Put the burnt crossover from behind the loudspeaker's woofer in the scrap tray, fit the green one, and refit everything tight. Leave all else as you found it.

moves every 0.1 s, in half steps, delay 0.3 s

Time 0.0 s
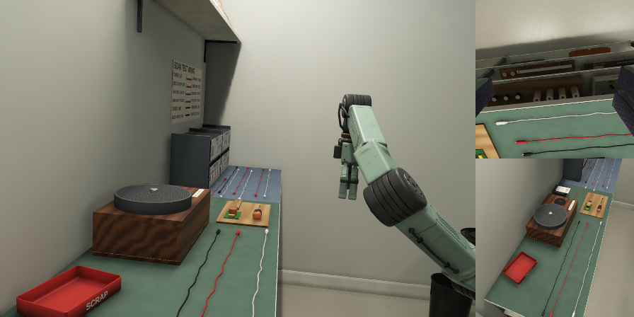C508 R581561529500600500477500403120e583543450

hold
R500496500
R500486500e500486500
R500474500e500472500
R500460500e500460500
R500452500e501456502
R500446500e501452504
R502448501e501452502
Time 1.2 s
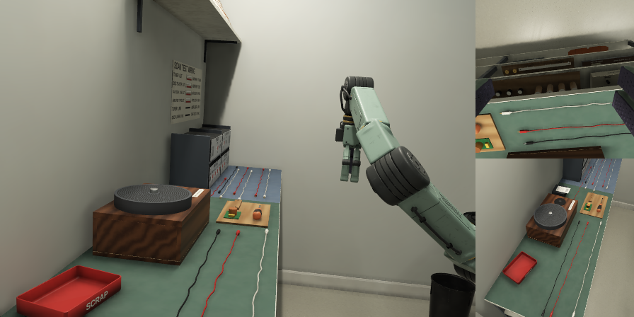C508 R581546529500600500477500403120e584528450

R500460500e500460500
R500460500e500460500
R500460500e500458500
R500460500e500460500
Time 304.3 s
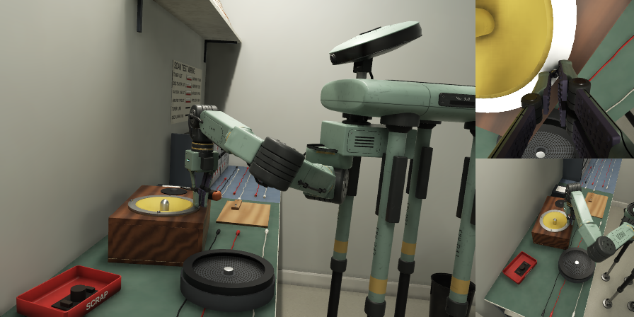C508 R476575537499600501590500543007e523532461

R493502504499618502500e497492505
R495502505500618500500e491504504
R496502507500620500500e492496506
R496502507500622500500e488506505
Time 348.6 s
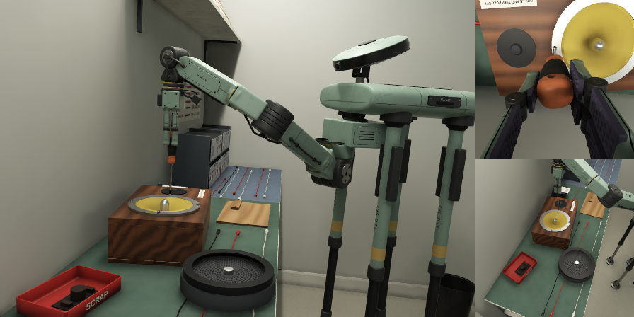C508 R450534562501600500494500400031e525513534

R498488501500494500500e504490507
R499488502500454500500e508480508
R502494501500408500500
R500498500502384501500
R498500499502380501500
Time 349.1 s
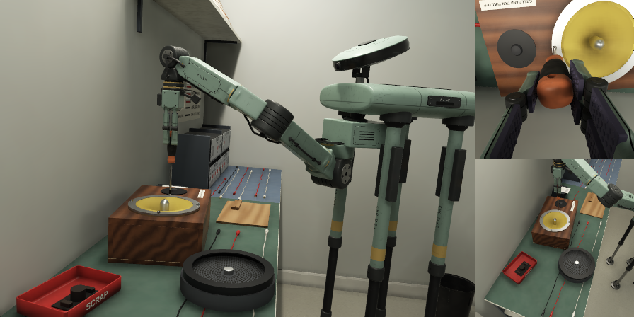C508 R450533562501600500495500400031e525512535

R498500499500378500500
R498500499500382500500
R498500499500382500500
R498498499500376500500
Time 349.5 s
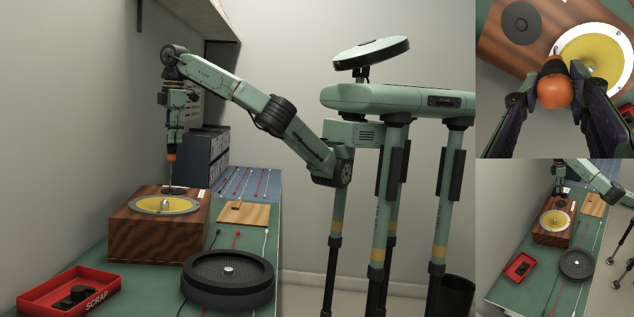C508 R450532563501600501563501423031e527508536

R498498499500378500500e505492503
R499498498500380500500e500500500
R499502498500380500500e499504498
R501500498500380500500e500500500
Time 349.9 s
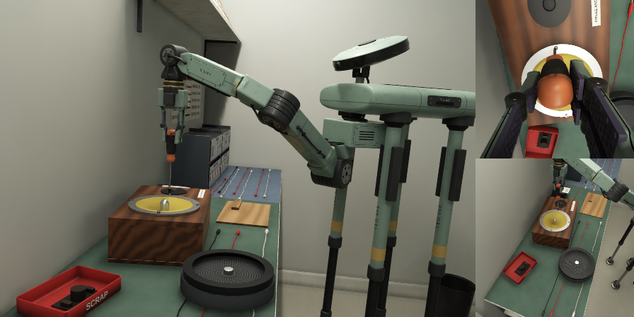C508 R449532562500600501600500507031e530504537

R501500498500378500500e500500500
R501500498500378500500e500500500
R501500498500378500500e500500500
R502500499500378500500e501500498
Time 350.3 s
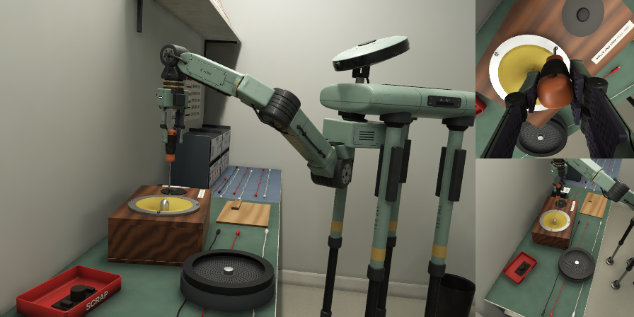C508 R449532562499600500561500580031e530505537

R502498499500378500500e500500500
R502500499500380500500e500500500
R502500501500380500500e498500501
R502500501500380500500e498498499
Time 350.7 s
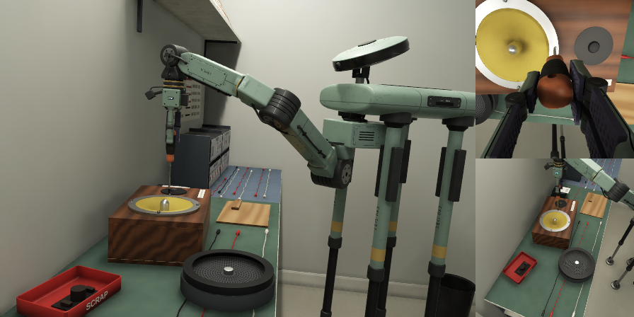C508 R449532562499600500489500599031e530505537

R502500501500378500500e498498501
R502502501500388500500e500500500
R502506501500426500500
R500512500500476500500
